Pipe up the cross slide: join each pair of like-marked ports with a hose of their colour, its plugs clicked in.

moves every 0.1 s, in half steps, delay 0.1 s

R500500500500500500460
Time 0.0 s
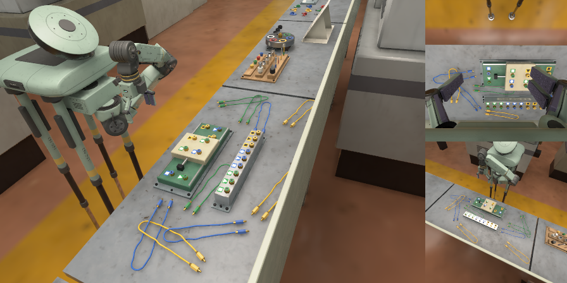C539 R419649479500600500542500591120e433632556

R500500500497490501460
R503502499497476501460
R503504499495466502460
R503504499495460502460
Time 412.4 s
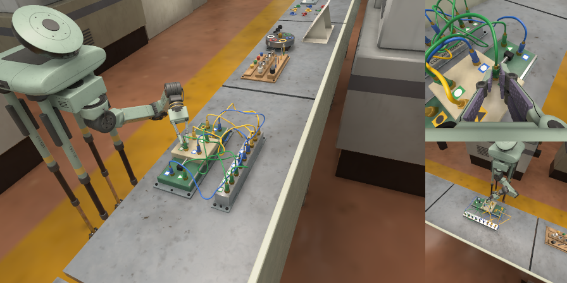C539 R452696492518561423403500477013e402720593

R499506497504500502500
R500500500502500501500
R500498500500500500511
hold
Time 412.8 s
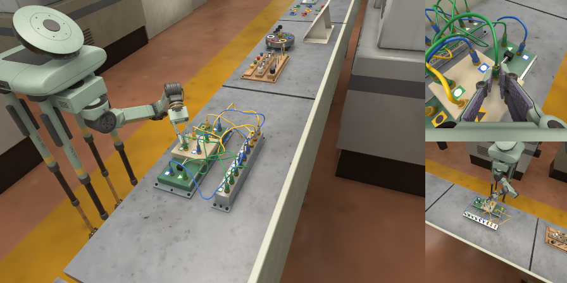C539 R452696492518561423403499476015e402720593

hold
hold
hold
R499498502
R497496505
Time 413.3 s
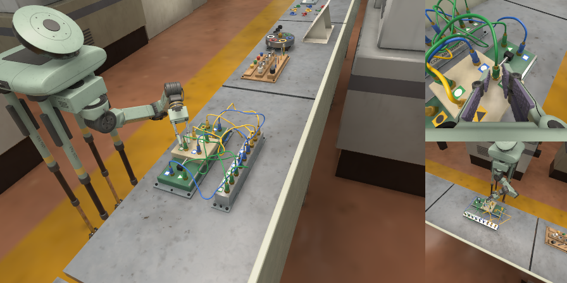C539 R452696492518561423403499476024e402719593

R495488513
R496482521
R494474529
R492466532
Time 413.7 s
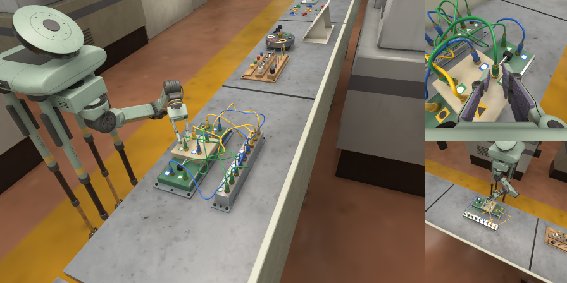C539 R451694495518561423403500476024e401718594

R494442529
R495416522
R494398520
R494390520
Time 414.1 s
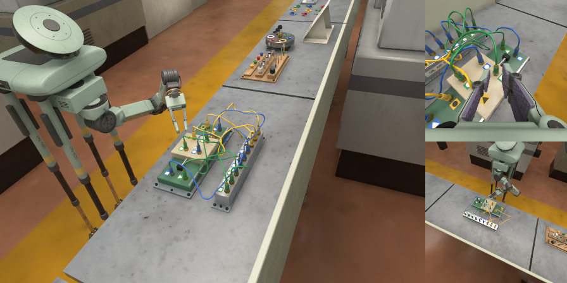C539 R450679501518561423403500476024e404705598

R496392521
R497392519
R496404516
R497422514
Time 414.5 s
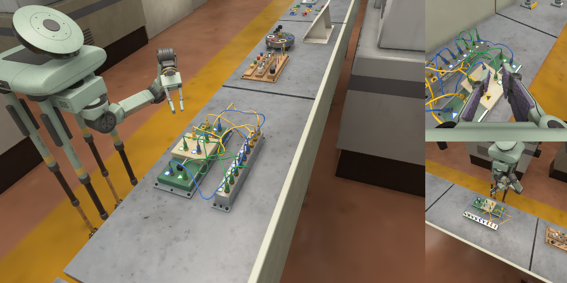C539 R449656505518562423403499477024e407687598

R498456508
R501486503
hold
hold
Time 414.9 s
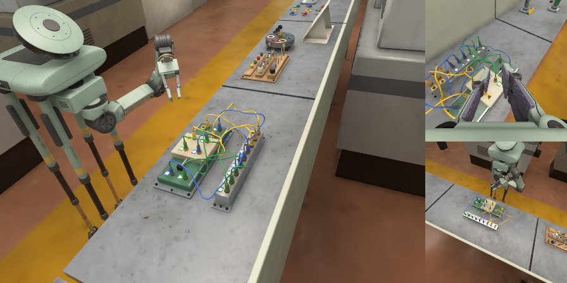C539 R448647507518562423403499477024e408683598

hold
hold
R500502500
hold
hold
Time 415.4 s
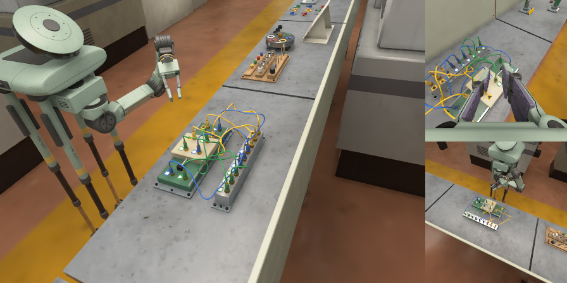C539 R449648507518561423403499477024e408683598

hold
B505500500
B517500500
B532500500
B545500500
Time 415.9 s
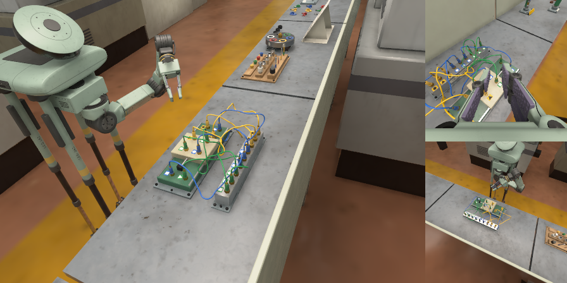C539 R450647506518561423403500476024e410683597

B552500500
B551500500
B543499500
B529499500
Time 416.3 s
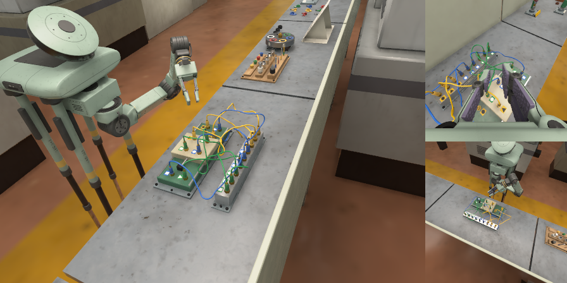C539 R472648496518561423403499477024e433683586

B512500500
hold
hold
hold
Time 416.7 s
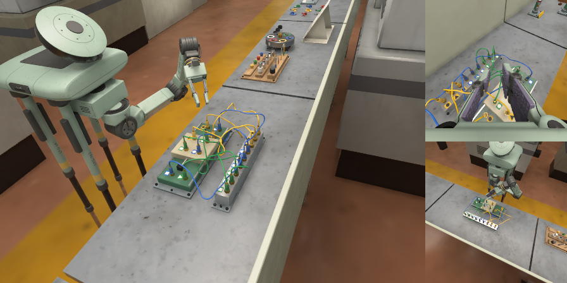C539 R476648494518561423403499477024e435683585

hold
hold
hold
R499476506503500499500
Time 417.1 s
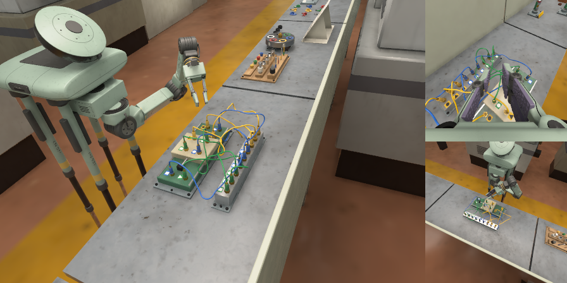C539 R476648494518561423403499477024e435683585

R504456509505502498500
R524460479517506498500
R551478441529510497500
R566492417536512496500
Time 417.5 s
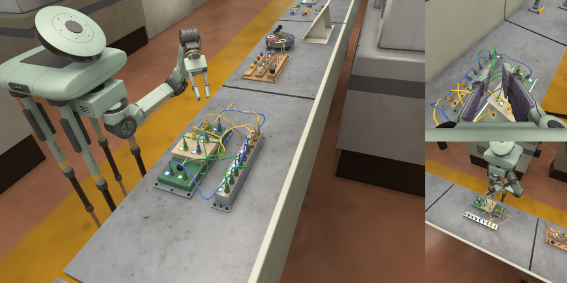C539 R482640489516570430402503481024e441669578

R570498413537514494496
R568514416537516494500
R564536421536516496500
R555558429536514496500
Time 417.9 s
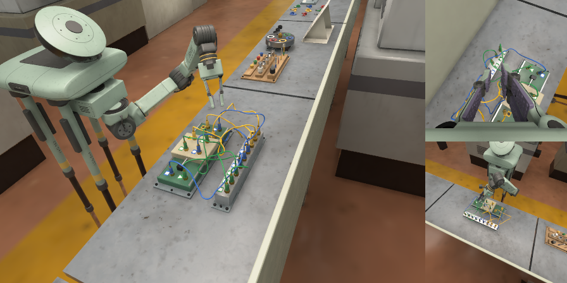C539 R496643472511586449401509494020e452653557

R549572435538516497500
R551574436537518499500
R553570433536518501500
R554570431535518502500
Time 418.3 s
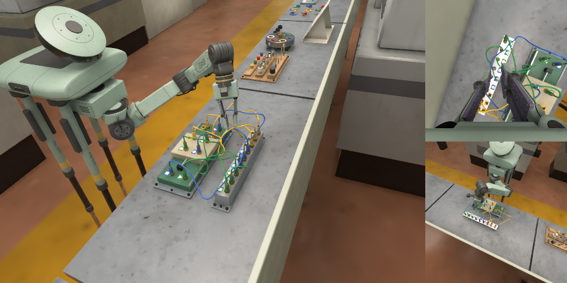C539 R507658458505596473401508510020e459649535

R551572432535518502500
R542574445532516503500
R530574459528514503500
R518564478518510500500
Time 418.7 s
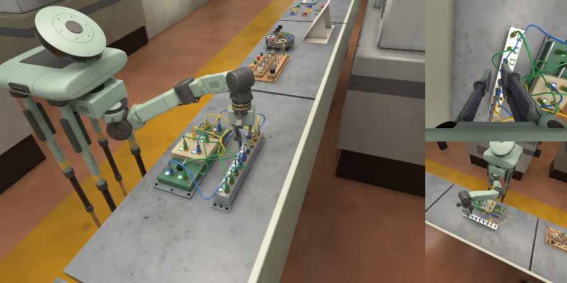C539 R515673446500600495403501523020e462650511

R510554489511506501500
R505530496504504500500
hold
hold
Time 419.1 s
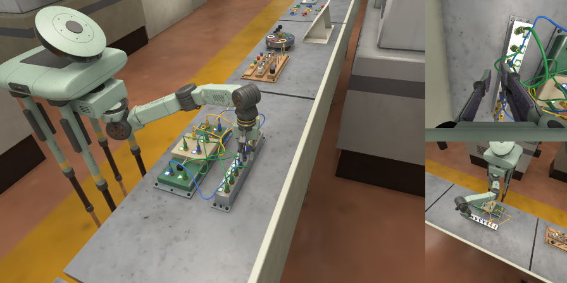C539 R517680445499600500404499527020e463653508

hold
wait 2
R497500501
hold
hold
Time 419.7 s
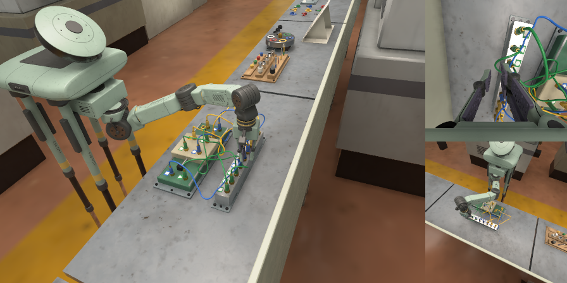C539 R516680445500600500404500527020e463653509

hold
R497516501500500500503
R495532502
R496542503
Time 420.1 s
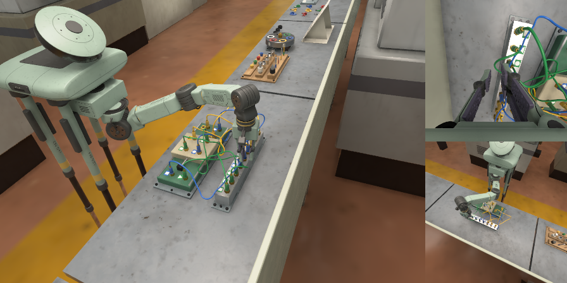C539 R516682445500600500404500526023e464654511

R499544502
R500546500
R500546500e502508517
R504546502e502506514
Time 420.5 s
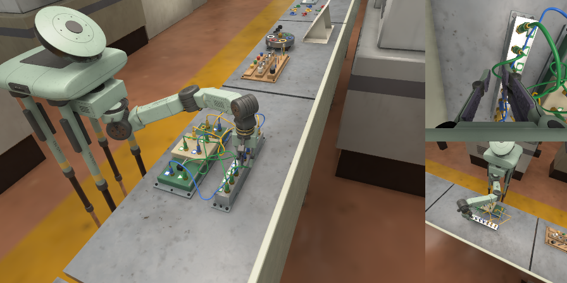C539 R516691445500600500404500526023e465658514

R508540502
R512534502
R513524505
hold
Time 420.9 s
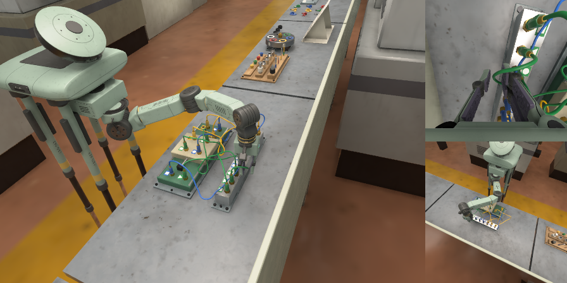C539 R517699445500600500404500527023e465660515

R504502502
hold
hold
R500502500500500500489
R504502502
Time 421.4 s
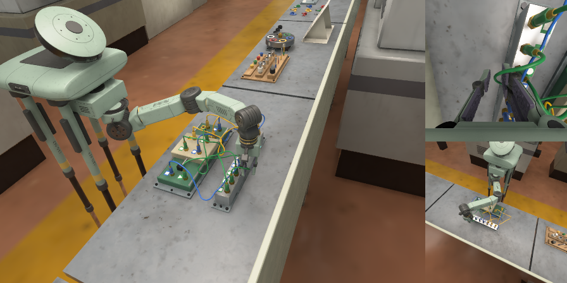C539 R518700446500600500404500526023e466661516

R506502505
R508502506
R507502508
R507502508
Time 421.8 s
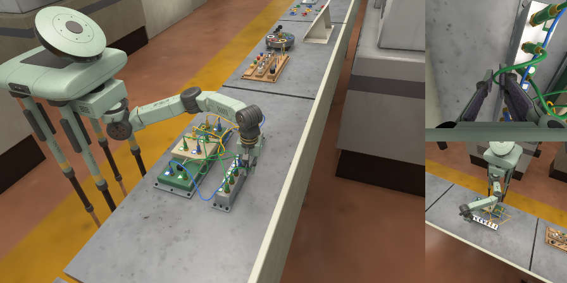C539 R519701447500600500404500527012e466661516

R509502509
R510500507
R508500506
R507500508
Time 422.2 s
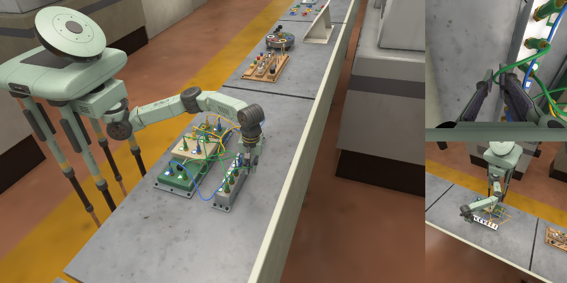C539 R521701448500600500404500527012e466661516

R509502509
R509502509
R509502509
R511500510
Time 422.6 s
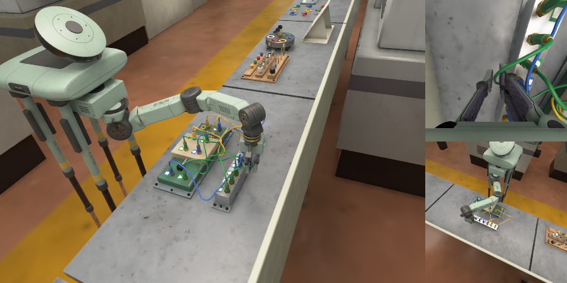C539 R522701450500600500404500527013e466661517

R500500500
hold
hold
hold
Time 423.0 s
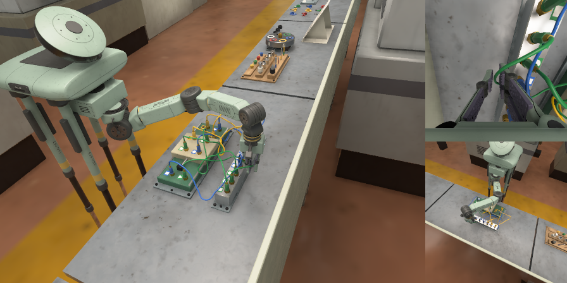C539 R522701450500600500404500527012e466661517

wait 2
R500490500500498500512
R498478499
R496464500
R496454500
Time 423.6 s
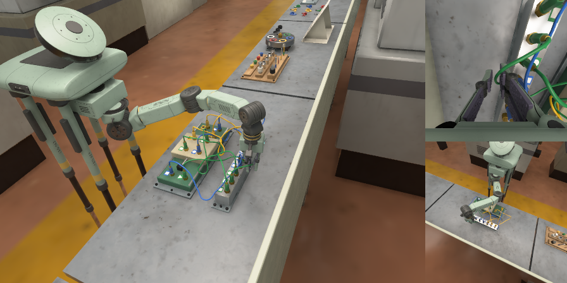C539 R522699450500600500403500526017e465660516

R495442502
R495436502
R495434502
R497436501
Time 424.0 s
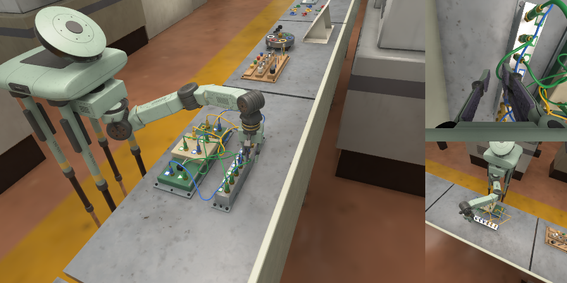C539 R521687450500600500403500526024e464654514

R499446502
R499454502
R499476502
hold
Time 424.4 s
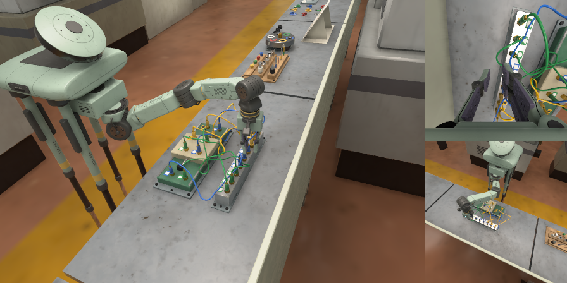C539 R520674451500600500403500526024e461648509

R500500500
hold
R500496500
R499478502498498499500
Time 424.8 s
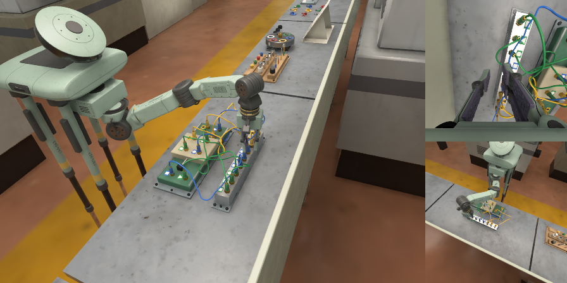C539 R520674451500600500403500526024e461648508

R494458508497494496500
R481456524490486493500
R468462540481478488500
R467458542477474488500
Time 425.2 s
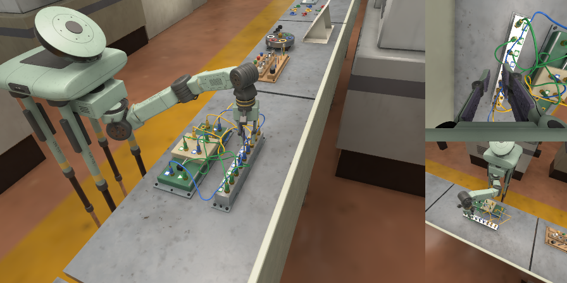C539 R517666455506600493402507516024e459644520

R472446533476472490500
R474444529477472492500
R472452533475472492500
R469484538474472493500
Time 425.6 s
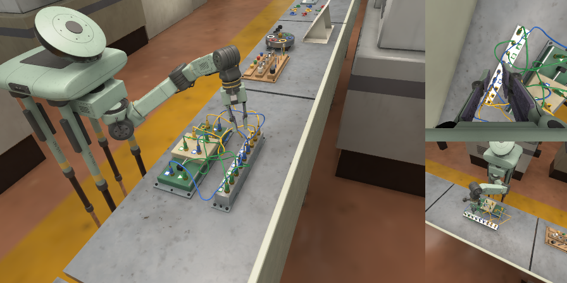C539 R511655461515597480401515496024e455641534

R469522538473474495500
R478552529473476495500
R485566519473476495500
R489574512472476497500
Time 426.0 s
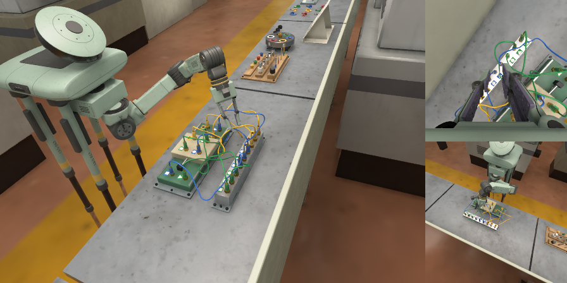C539 R506663469527589464406517471024e449650560

R490574511471476499500
R492574507469476500500
R493574505469478500500
R496572503470480500500
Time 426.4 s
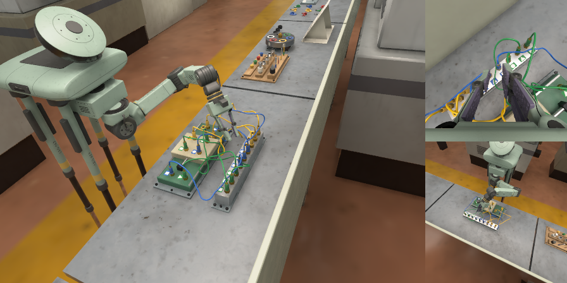C539 R504679470536579450413509452024e443666574

R499568497472482501500
R502558492479488501500e489564521
R505546491488494501500e497550510
R503526495496498500500e499520502
